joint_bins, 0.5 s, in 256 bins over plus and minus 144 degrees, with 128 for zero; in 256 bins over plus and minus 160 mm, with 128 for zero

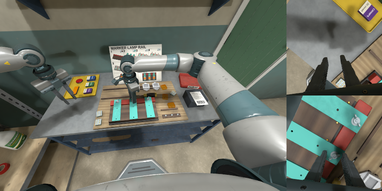R joints 86 15 -90 102 86 -90 -25, 544 18 72, 0 0 -100, 93 37 0, 40. L joints 116 62 -117 117 -81 81 -77, 517 368 147, 0 0 -100, 78 -62 0, 33. Torso joints 634. Base. Camera 133 -7 576, 65 -7 -76, -11 -99 0

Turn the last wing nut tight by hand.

128 128 127 128 128 129 74 80 127 128 128 128 127 127 128 66 134 128 128 128
